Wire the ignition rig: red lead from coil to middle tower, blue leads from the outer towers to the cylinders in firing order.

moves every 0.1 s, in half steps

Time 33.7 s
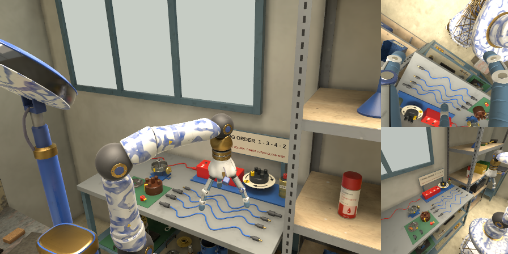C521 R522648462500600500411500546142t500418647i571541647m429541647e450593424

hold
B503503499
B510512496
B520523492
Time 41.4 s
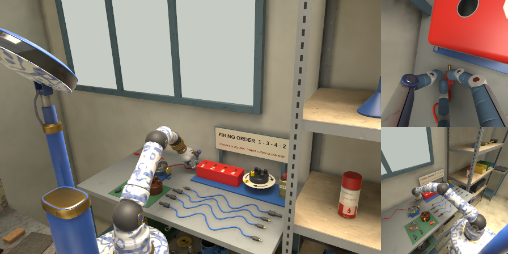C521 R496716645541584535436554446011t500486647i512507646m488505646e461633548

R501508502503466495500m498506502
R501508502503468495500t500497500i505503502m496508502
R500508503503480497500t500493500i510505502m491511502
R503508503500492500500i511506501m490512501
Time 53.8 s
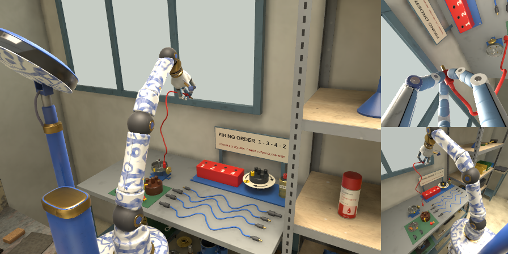C521 R494597601526579556404524510009t500493645i514507646m487506645e454598507

Rt502505498
Rt502505498
Rt502504497
Rt502504497
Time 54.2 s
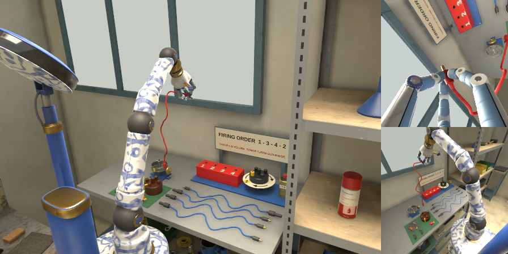C521 R494597601526579556404524510009t500493645i514507646m487506645e454598507

Rt502504497
Rt501504498
Rt501505498
Rt501505498
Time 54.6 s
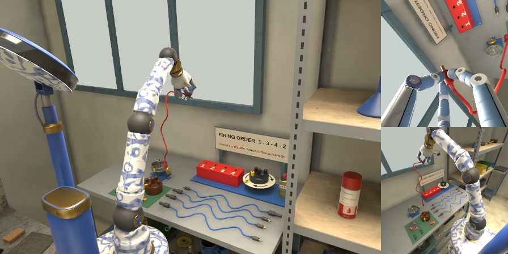C521 R494597601526579556404524510009t500493645i514507646m487506645e454598507

Rt501505498
Rt501504498
Rt501504498
Rt501504498
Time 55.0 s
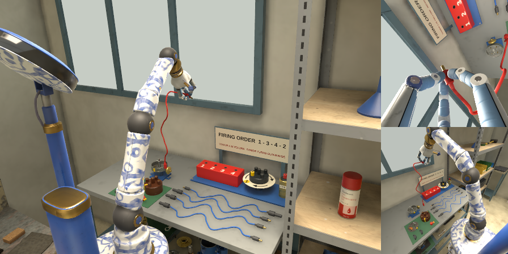C521 R494597601526579556404524510009t500493645i514507646m487506645e454598507

Rt501504498 B500499500
Rt501504498 B500492500
Rt501504498 B500481500
Rt501504498m512496494 B499468501
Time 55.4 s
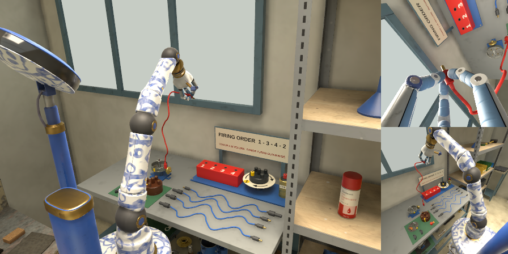C521 R498597598526579556404525510009t500493645i514507646m487506645e457598505

Rt501504498 B499458501
Rt501504498 B499451501
Rt501504498 B499449501
Rt501504498 B499449501
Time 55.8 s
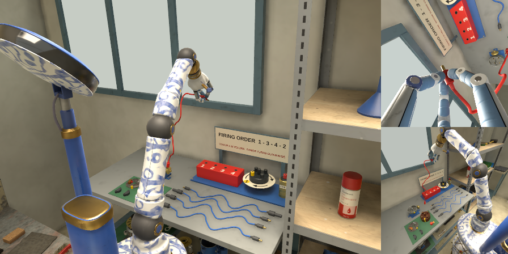C521 R515597587526579556404524510009t500493645i514507646m487506645e473598494

Rt501504498 B499453501
R500500500t501504498 B499460501
Rt501504498 B500471501
Rt501504498 B500483500
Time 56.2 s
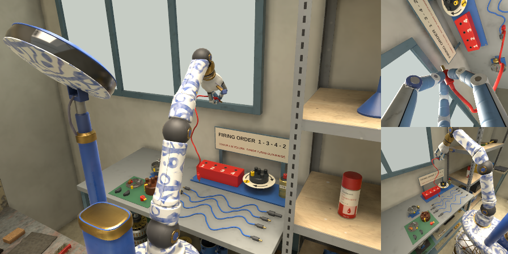C521 R527597579525579556403524510009t500493645i514507646m487506645e487597485

Rt501504498
Rt501504498
Rt501504498i482493490m512497495
Rt501504498
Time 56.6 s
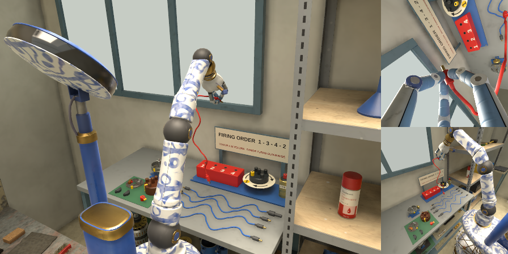C521 R528597579525579556403524510009t500493645i514507646m487507645e488597484

Rt501504498
Rt501504498m512496494
Rt501504498
Rt501504498
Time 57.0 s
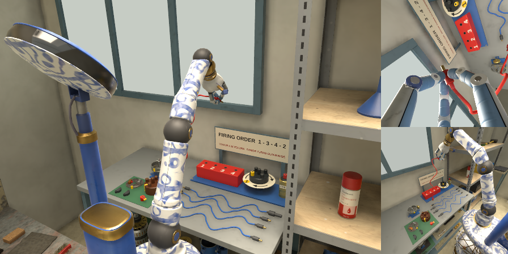C521 R528597578526579556403524510009t500493645i514507646m487507646e488597484

Rt501504498
Rt501504498
Rt501504498
Rt501504498
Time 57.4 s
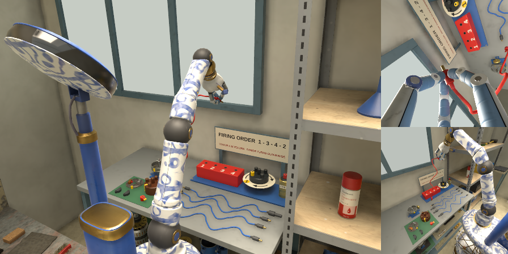C521 R528597578526579556403524510009t500493645i514507646m487507646e488597484

Rt501504498
Rt501504498
Rt501504498
Rt501504498i482494490
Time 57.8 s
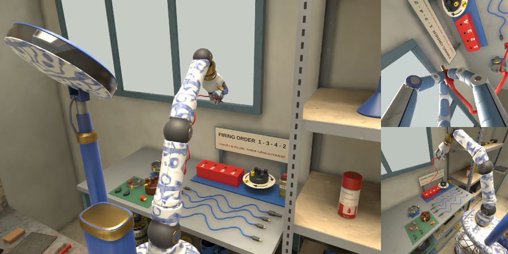C521 R528597578526579556403524510009t500493645i514507646m487507646e488597484

Rt501504498
Rt501504498
Rt501504498
Rt501504498
